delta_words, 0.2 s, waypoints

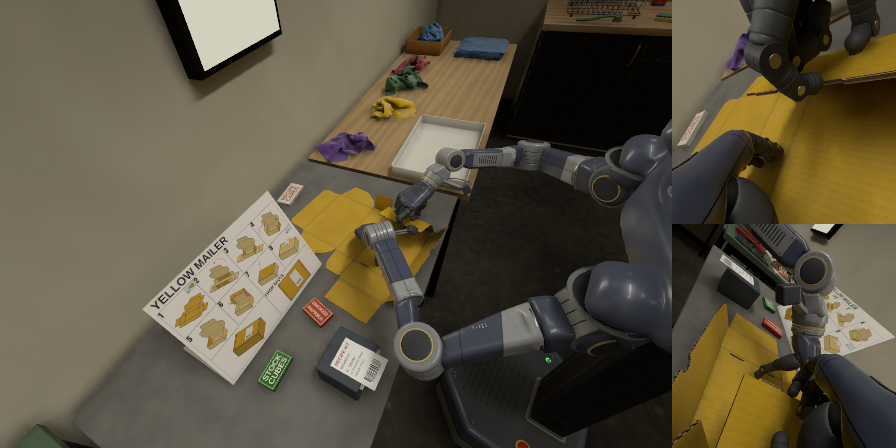R 163 745 688, -28 95 -13, -75 -30 -58, 23, tips 16 21 105, 16 76 108, 6 44 75, -10 40 66, -21 39 60. L 56 820 656, -1 100 3, 16 3 -99, 96, tips 14 13 122, 21 -106 124, 4 -107 125, -13 -107 122, -28 -104 102. Base. Camera 834, -6 72 69, 100 8 0

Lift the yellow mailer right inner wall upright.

R left 1 down 4 away 2 tipaway 0 close 1t501500501i500497499m500500499r500500500l501500500 L right 3 down 18 near 1 tipright 1 close 7t505495501m501501501 B500500500
